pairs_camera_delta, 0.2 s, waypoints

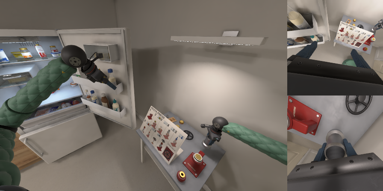R 533 366 780, 0 84 55, 23 -53 81, 51. L -207 -72 568, 38 43 82, 70 45 -56, 110. Base. Camera 1685, 0 -84 -54

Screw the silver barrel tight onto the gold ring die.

R: position x=-22 y=-26 z=-37 rotation rx=-0.1 ry=-7.6 rz=-4.8 grip=-10 | L: position x=+0 y=+0 z=+1 rotation rx=-0.1 ry=+0.0 rz=+0.0 | base forward=+0 left=+0 turn_left=+0.0
